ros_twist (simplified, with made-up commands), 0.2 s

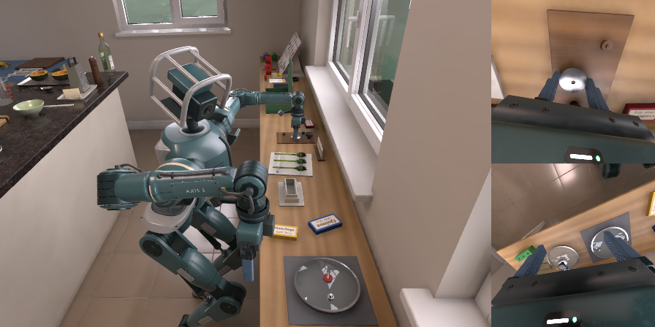R 339 -466 277, 0 0 -100, 0 100 0, 110. L 348 591 27, -1 0 -100, 0 100 0, 48. Base. Camera 454 -975 859, -20 82 -54, 98 22 -4

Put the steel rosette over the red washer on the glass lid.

right_twist: {linear: {x: 0.000, y: 0.000, z: 0.000}, angular: {x: 0.00, y: 0.00, z: 0.00}}
right_gripper: {position: 0.110}
left_twist: {linear: {x: -0.001, y: 0.000, z: 0.089}, angular: {x: 0.00, y: 0.00, z: 0.00}}
left_gripper: {position: 0.035}
cmd_vel: {linear: {x: 0.000, y: 0.000}, angular: {z: 0.00}}
